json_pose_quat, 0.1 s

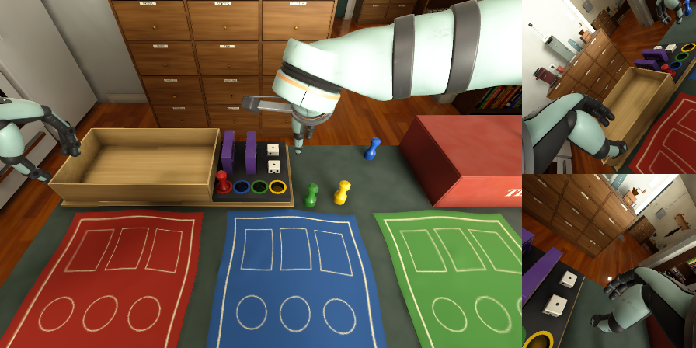R 623 -77 97, 0 0 -100, 94 -35 0, 36, tips 12 15 104, 18 64 105, 3 64 105. L 493 278 171, 0 -1 -100, -98 17 0, 35, tips 12 -15 104, 18 -63 106, 3 -63 105. Base. Head 0 28. Camera 267 1 401, 66 0 -75, 0 -100 0
{"right": {"position": [0.623, -0.077, 0.097], "rotation": [0.000, -0.820, -0.572, 0.001], "gripper": 0.036, "thumb": [0.012, 0.015, 0.104], "index": [0.018, 0.064, 0.105], "middle": [0.003, 0.064, 0.105]}, "left": {"position": [0.493, 0.278, 0.171], "rotation": [0.000, 0.642, -0.766, 0.003], "gripper": 0.035, "thumb": [0.012, -0.015, 0.104], "index": [0.018, -0.063, 0.106], "middle": [0.003, -0.063, 0.105]}, "base": [0.000, 0.000, 0.000], "head": [0.002, 0.488]}

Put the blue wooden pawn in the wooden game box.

{"right": {"position": [0.631, -0.104, 0.095], "rotation": [-0.001, -0.821, -0.571, 0.001], "gripper": 0.037, "thumb": [0.013, 0.015, 0.104], "index": [0.018, 0.065, 0.105]}, "left": {"rotation": [0.000, 0.642, -0.766, 0.002], "index": [0.018, -0.064, 0.106], "middle": [0.003, -0.062, 0.105]}}
